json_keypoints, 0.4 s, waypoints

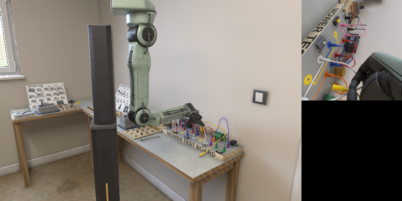R 534 261 152, 79 9 -61, -12 99 -1, 0, tips 23 47 129, 25 63 131, 8 54 76, -14 52 68. Base. Camera -58 -1091 671, 16 96 -23, 99 -16 0
{"arm": {"points": [439.1, 250.8, 224.7, 534.8, 251.5, 151.6, 532.4, 271.4, 151.5], "thumb": [22.6, 47.3, 128.6], "index": [25.1, 62.7, 131.2], "middle": [8.3, 53.9, 76.0], "ring": [-13.7, 52.0, 67.8]}, "base": [0.0, 0.0, 0.000]}

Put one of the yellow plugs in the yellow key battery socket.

{"arm": {"points": [438.7, 251.6, 172.0, 535.3, 253.3, 100.1, 532.8, 273.1, 100.1], "thumb": [26.2, 71.4, 112.8], "index": [30.5, 39.0, 112.9], "middle": [8.3, 53.8, 76.2], "ring": [-13.7, 51.4, 67.7]}}
